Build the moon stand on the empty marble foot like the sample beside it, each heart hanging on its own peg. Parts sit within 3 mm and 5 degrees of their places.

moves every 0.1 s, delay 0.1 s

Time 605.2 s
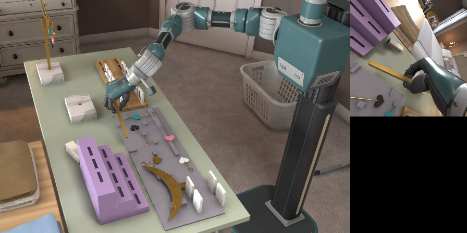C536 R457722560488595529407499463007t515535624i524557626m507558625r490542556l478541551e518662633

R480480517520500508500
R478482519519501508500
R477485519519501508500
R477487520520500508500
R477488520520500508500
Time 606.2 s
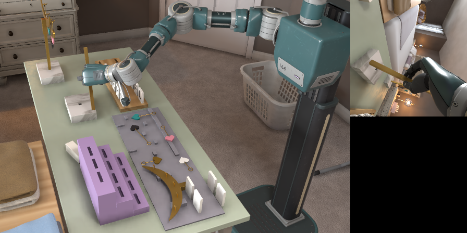C536 R429707584465545582407496463007t515536624i523557626m507558625r490542556l478541551e514656618

R476508522518500508500e499518479
R480510518515500507500e501519480
R487511513511500505500
R494507507506500503500
R499503503503499501500
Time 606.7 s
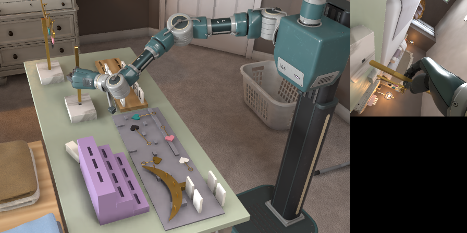C536 R417711593462517591408495462007t515536624i523557626m507558625r490542556l478541551e514664608

hold
R502499500
hold
R501501500499500499500
R501504501498500498500
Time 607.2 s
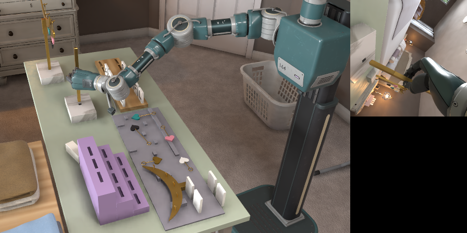C536 R417711594461515591408495461007t515536624i523557626m507558625r490542556l478541551e515665608

R501506501498500498500
R501506501499500498500
R502504500
hold
hold
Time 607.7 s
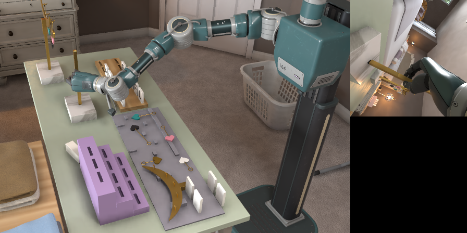C536 R416715594462519591408498462007t515536624i523557626m507558625r490542556l478541551e515666607

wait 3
R501497500
R501497501
R502498501501500500500
R502499501
R502499500501500501500
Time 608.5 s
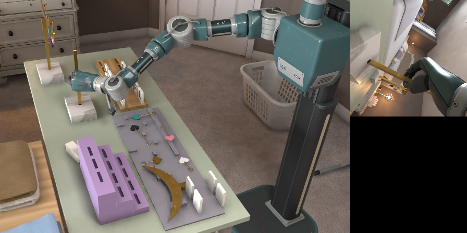C536 R416714595462518591408498461007t515536624i523557626m507558625r490542556l478541551e515666608

hold
hold
R501498500
hold
hold
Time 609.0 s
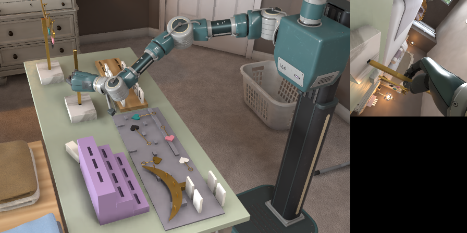C536 R416714595462517591408497462007t515536624i523557626m507558625r490542556l478541551e515667607

R502499500
R502500500
R502503500
R502505500
R502504500
R502505500
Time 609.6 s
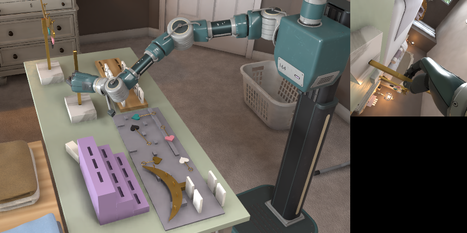C536 R416716595462517591408497462007t515536624i523557626m507558625r490542556l478541551e515667607

R502505500
R502504499500500499500
hold
Rt505518493m499493497r500501499
hold
R503501500
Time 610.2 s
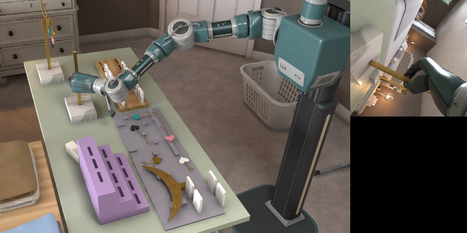C536 R416716595462517591408497462007t514535624i523557626m506558625r490543556l478541551e515668606

R503499500
R502497500
R502495500
hold
hold
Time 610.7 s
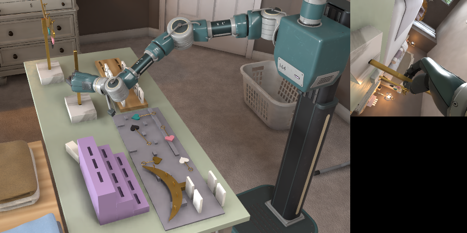C536 R416715595462517591408498462007t516535624i523557626m506558625r490543556l478541551e515667607

R502497500
hold
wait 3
R503499500
R503501499
R503503500
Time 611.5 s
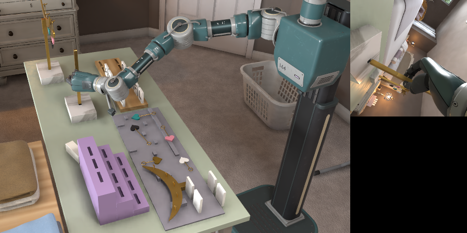C536 R416715595462517591408498462007t516535624i523557626m506558625r490543556l478541551e515667608

R503504500
R502504500
hold
hold
R502499499
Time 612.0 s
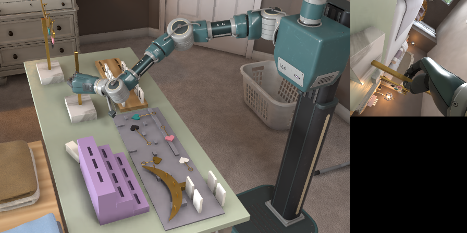C536 R417717595462517591408498462007t516535624i523557626m506558625r490543556l478541551e515668607

hold
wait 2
R502501499501499500500
R501504499
R501508499502499500500
R501510499
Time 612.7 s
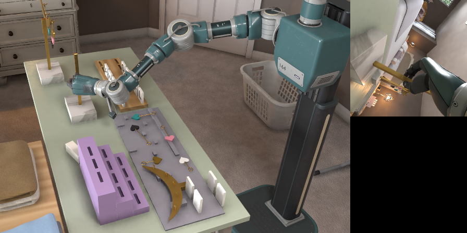C536 R416719595461516591408498461007t516535624i523557626m506558625r490543556l478541551e515669607

R502509500
R502506501
R502503500
Rt502514496i499491497m499495498
Rt501505499i500497499m500498499
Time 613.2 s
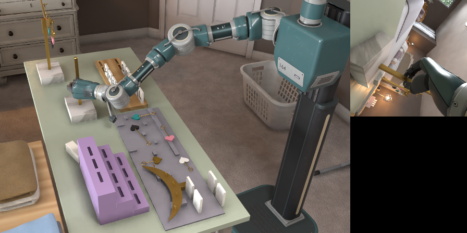C536 R416723595461515591408499460007t515535624i523557626m506558625r490543556l478541551e516673604

Rt500499500i500501500m500501500
Rt500499500i499502500
Rt501499500i499502500m500502500
Rt501498500i500502500m500503500
Rt501495500i500506500m500506500r500499501l500499501
Rt500490499i500511499m500511500r500499502l501498503
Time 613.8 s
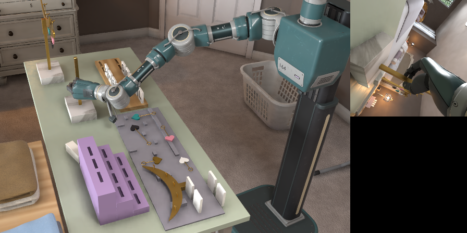C536 R416723595461515591408499460012t516533625i523560626m506560625r490543556l478541551e516673604

Rm500508500r500498506l500498505
Rt499495500r500499504
Rl500500502
Rm500501500r500500502l501500502
Ri501500500
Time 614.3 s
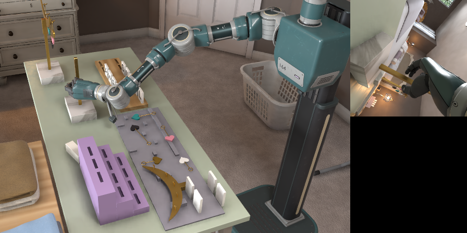C536 R416723595461515591408499460032t515523624i523570625m506570625r490541561l478539556e516673604

Rr500500502
Rr500500502l500500502
hold
Rr500500502l500500502
Rr500500502
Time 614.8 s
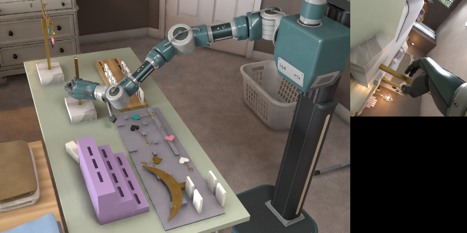C536 R416723595461515591408499460032t515523625i524570625m506571625r490541564l479539559e516673604

hold
hold
hold
hold
hold
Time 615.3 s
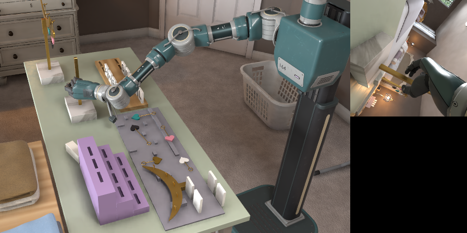C536 R416723595461515591408499460032t515523625i524570625m506571625r490541566l479539560e516673604

R503499497
R504499493
R509498486499500499500e500497493
R516498479497500498500t500497500i500503500m500503500e499493496
R527496471493499497500t500491500i500508500m500508500e497488504
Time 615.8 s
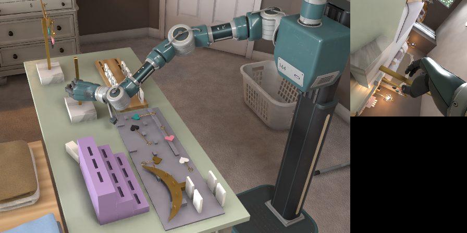C536 R418723592461516591408499460032t515523625i524570625m506571625r490541566l479539560e516672603

R538496465490499496500i500508500m500508500e497486509
R546495461486499494500e497485510
R551495460484499492500
R554494460482499491500
R554495461482500491500
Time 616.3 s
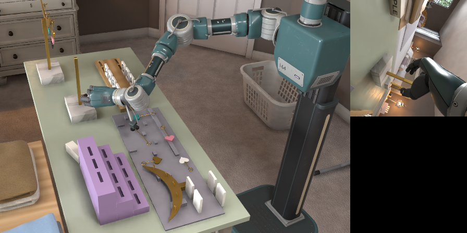C536 R439722574461538584409500458049t515515625i524579625m506579625r490541566l479539560e514664609

R553495460482500491500e500497503
R552496458482499491500e500498499
R551496457482499492500e500501496
R550498456482500491500e500504492
R548499455482499491500e500505487
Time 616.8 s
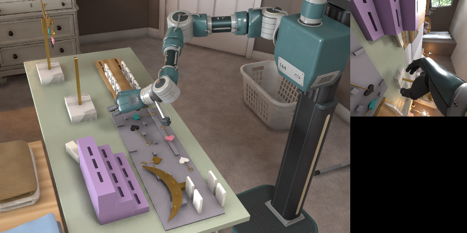C536 R467721552468569565410501456050t515514625i524579625m506579625r490541566l479539560e514662611

R546499453482499491500e501508485
R544500451482499491500e501509482
R541502450482499491500e502512480
R537503449482499492500e503513478
R534506448482499492500e505516475
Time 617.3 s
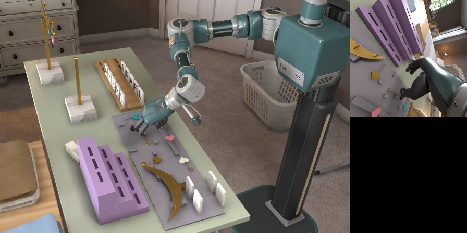C536 R492722526481591538411501454050t515514625i524579625m506579625r490541566l479539560e515666602

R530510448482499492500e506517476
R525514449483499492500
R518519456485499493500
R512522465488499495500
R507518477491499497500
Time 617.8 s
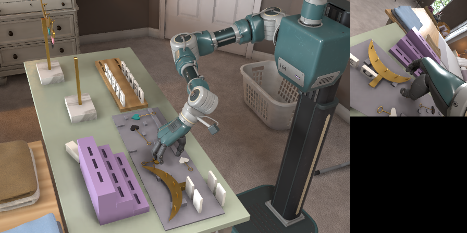C536 R508728499496600509412501452050t515514625i524579625m506579625r490541566l479539560e519676590

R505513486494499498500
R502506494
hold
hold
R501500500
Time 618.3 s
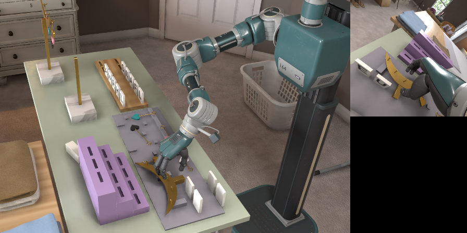C536 R510734491500600500413500451050t515514625i524579625m506579625r490541566l479539560e521681587

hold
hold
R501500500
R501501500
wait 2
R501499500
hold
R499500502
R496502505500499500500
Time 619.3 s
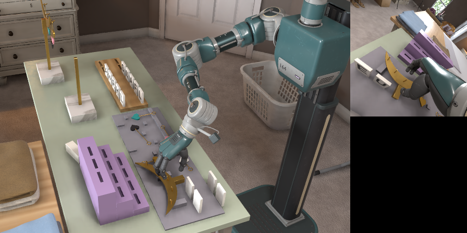C536 R510735492500600500413500451050t515514625i524579625m506579625r490541566l479539560e521681587

R493506509500498500500
R491511511500497500500
R493513509e499502509
R496511505
R499506501
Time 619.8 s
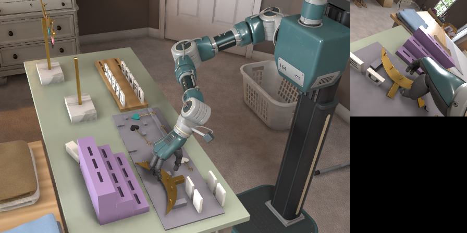C536 R506739496500600500415500448050t515514625i524579625m506579625r490541566l479539560e520682592

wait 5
R501499499
hold
hold
R502499499
hold
hold
R503499497500502501500
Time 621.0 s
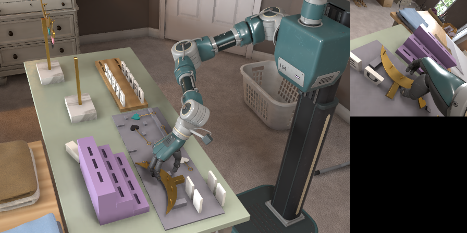C536 R505740496500600500415500448050t515514625i524579625m506579625r490541566l479539560e521683592

R504499493500505501500
R507500487500509500500
R509501483500512500500
R509504485500511500500
R506507490500508500500
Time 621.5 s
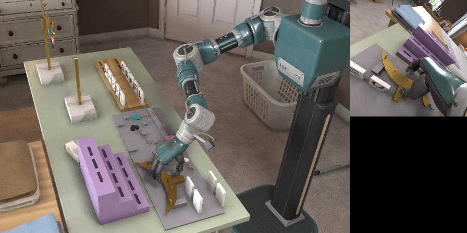C536 R507740491500600499409500459050t515514625i524579625m506579625r490541566l479539560e523684585

R503510496
R502511498
R501509500
R501505500
R501502500
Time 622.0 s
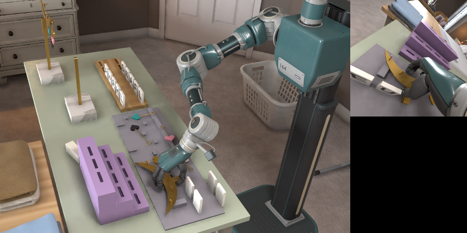C536 R509745488500600499406500465050t515514625i524579625m506579625r490541566l479539560e526687581

hold
Rt500505500i500497500m500498500
Rt500510500i500492500m500492500
Rt500513500i500488500m500488500
Rt500512500i500488500m500488500
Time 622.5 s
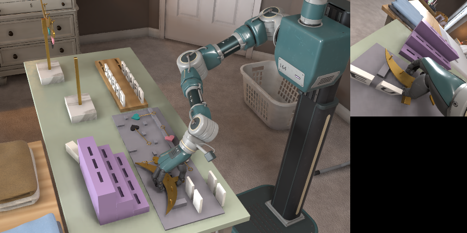C536 R509746488500600499406500465042t515519625i524576625m506577625r490541566l479539560e526687581

Rt500501500i499498500m500498500
Rt501507498m500500499r500500499l500500499
Rt502515496i499497499m500497498r500500497l501500497
Rt502518495i499493498m500494497
Rt501515496m500493497r500500497l501501497
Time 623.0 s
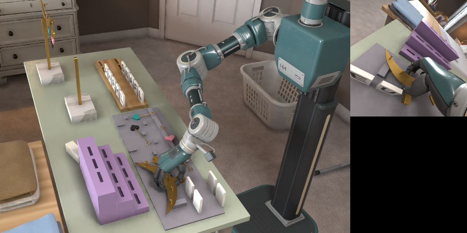C536 R509746488500600499406500465032t515524624i524571626m506572625r490541565l479539559e526687581

Rt501517496i499489498m500490498r500500497l501500497
Rm499490498l500500498
Ri499490498r500500497l500500498
Rl500500498
Rt501518495m500492497r499501497l500501498
R501496501
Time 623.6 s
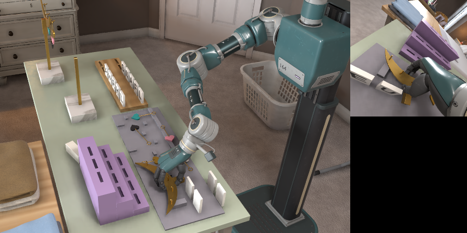C536 R509746488500600499406500465031t515524625i524570626m506571625r491541559l479539554e526687581

R500489502500501501500
R498475506499501504500r500501498l500501499e492487507
R495462512497500508500e488482515
R490451520495500512500e486480524
R486446526494501514500e486479531
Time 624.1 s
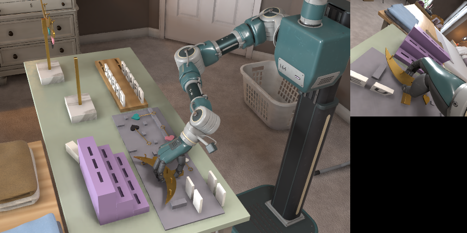C536 R507736491494600497406493466031t515524624i524570626m506571625r490542556l478541552e523683584

R481448532494501516500e487479537
R478452535494501517500e490482541
R475457539494501517500e493484545
R473460540493501517500e497487547
R471464542493501517500e500487550
